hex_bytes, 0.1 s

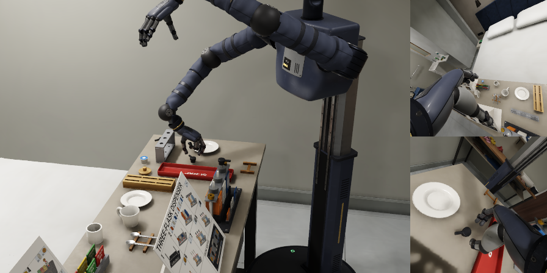R -76 1124 2104, 0 100 -1, 100 0 -8, 42, tips 15 19 124, 23 75 126, 6 75 126, -10 40 66, -22 39 60. L -163 506 1745, 0 100 0, 89 0 45, 96, tips 15 12 123, 21 -106 124, 4 -106 125, -13 -107 122, -28 -104 102. Base. Camera 1183, -1 45 89, 100 2 0

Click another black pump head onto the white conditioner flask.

8187FD828800800800911800800800800800800800800800800800800800800800800800800800800800000800800800800800800800800800800800800800800800800800800
